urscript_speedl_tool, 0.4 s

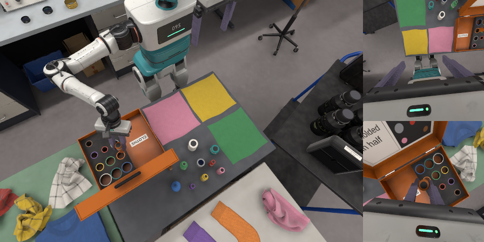R -241 840 217, -4 94 -34, -99 0 11, 32. L 127 510 563, 0 100 0, -81 0 -58, 128. Base. Camera 1849, 4 92 39, 100 -5 0

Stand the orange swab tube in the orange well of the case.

speedl(in_tool([-0.011, 0.046, 0.119, 0.00, 0.01, 0.04]), a=5) # right
rq_move(198) # right
speedl(in_tool([0.000, 0.000, 0.000, 0.00, 0.00, 0.00]), a=5) # left
rq_move(0) # left
set_base([0.000, 0.000, 0.000])
